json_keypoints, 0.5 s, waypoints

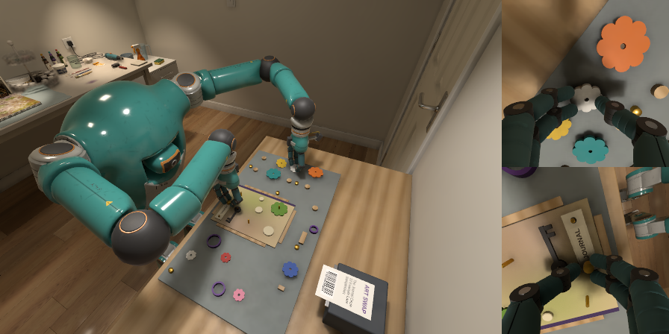R 376 12 35, -1 0 -100, -97 25 0, 10, tips 0 -14 145, 12 13 146, -12 13 146. L 510 269 35, 0 1 -100, 61 -79 -1, 22, tips 0 20 146, 12 -21 147, -12 -16 146. Base. Camera 690 -394 641, -36 64 -67, 88 47 -3
{"right": {"points": [377.0, 12.0, 155.0, 390.8, 7.8, 35.0, 361.7, 15.4, 35.1], "thumb": [0.0, -14.1, 145.2], "index": [11.5, 13.4, 146.4], "middle": [-11.5, 12.7, 146.0]}, "left": {"points": [509.8, 268.4, 155.0, 522.3, 253.1, 34.8, 496.8, 285.9, 35.2], "thumb": [0.0, 20.0, 145.7], "index": [11.5, -20.8, 146.6], "middle": [-11.5, -16.4, 145.8]}, "base": [0.0, 0.0, 0.000]}

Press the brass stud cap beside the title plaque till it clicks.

{"right": {"points": [357.1, 16.2, 170.1, 372.2, 11.6, 50.1, 340.6, 19.9, 50.2], "thumb": [0.0, -15.5, 145.2], "index": [11.5, 13.9, 146.5], "middle": [-11.5, 14.4, 146.0]}, "left": {"points": [509.9, 268.4, 157.0, 517.7, 259.0, 36.9, 501.4, 280.0, 37.2], "thumb": [0.0, 13.5, 143.4], "index": [11.5, -15.3, 144.9], "middle": [-11.5, -14.3, 145.0]}}
